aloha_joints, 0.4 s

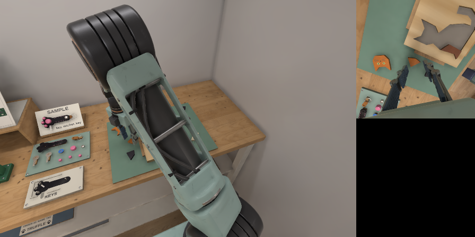R joints -27 37 -15 99 12 45 58, 521 138 55, 0 0 -100, -78 -62 0, 51. Torso joints 395. Base. Camera -5 105 654, 66 -26 -71, -37 -93 0
[-0.468, 0.646, -0.256, 1.733, 0.212, 0.788, 1.011, 0.37, 0.395, 0.000, 0.000, 0.000]

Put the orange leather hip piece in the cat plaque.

[-0.464, 0.655, -0.250, 1.738, 0.216, 0.770, 1.003, 0.37, 0.395, 0.000, 0.000, 0.000]
